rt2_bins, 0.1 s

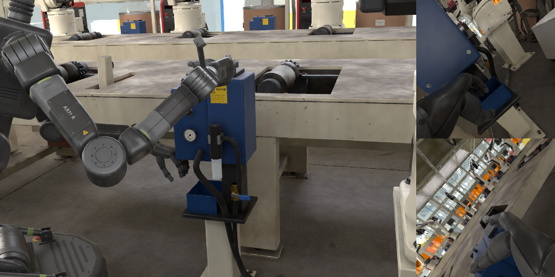R 606 -204 867, 10 99 4, 99 -10 3, 96, tips 15 -12 123, 21 106 124, 4 106 125, -13 107 122, -28 104 102. L 565 45 432, 23 -39 -89, -47 76 -45, 40, tips 15 -20 124, 21 -75 125, 4 -74 125, -12 -75 122, -28 -76 109. Camera 10 -1441 1059, 40 87 -30, 90 -44 -5

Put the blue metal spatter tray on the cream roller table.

0 128 128 128 128 128 128 0 128 128 128 128 128 128 128 128 128 128 128 128 128 128 128 138 120 123 129 128 128 166 128 128 128 128 129 128 128 130 128 128 130 128 128 130 128
